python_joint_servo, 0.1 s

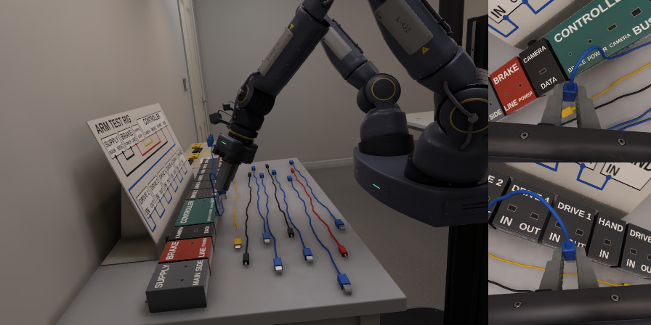R joints 6 31 -11 106 -28 4 -18, 567 -315 132, 59 0 -81, 35 -90 25, 15. L joints -26 44 -10 98 -54 28 24, 565 77 132, 46 4 -89, -53 -79 -31, 15. Torso joints 535. Base. Camera 505 812 371, 0 -97 -25, -99 2 -10
right.servo_j([0.107, 0.539, -0.192, 1.854, -0.495, 0.066, -0.311])
right.gripper.move(0.015)
left.servo_j([-0.460, 0.773, -0.171, 1.719, -0.935, 0.485, 0.424])
left.gripper.move(0.015)
torso.move(0.535)
base.move(0.000, 0.000, 0.000)

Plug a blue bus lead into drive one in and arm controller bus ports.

right.servo_j([0.091, 0.540, -0.223, 1.913, -0.416, -0.111, -0.236])
right.gripper.move(0.000)
left.servo_j([-0.716, 0.847, -0.422, 1.760, -1.044, 0.271, 0.894])
left.gripper.move(0.000)
